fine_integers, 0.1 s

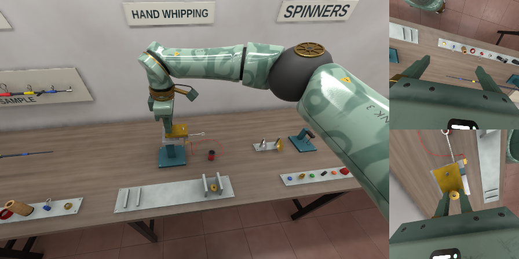R 544 25 179, 0 0 -100, -100 9 0, 23. L 374 431 283, 0 0 -100, 0 100 0, 110. Base. Head -8 45. Camera 176 -11 524, 70 -10 -71, -14 -99 0
54449,2534,17880,-21185,23185,16,2339,37373,43072,28310,13,-31408,1,11000,0,0,0,-1409,7862

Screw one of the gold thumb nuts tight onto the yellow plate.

54388,2500,17823,-20744,23592,19,22,37358,43048,28318,13,-31412,-3,11000,11,4,-2,-1406,7861
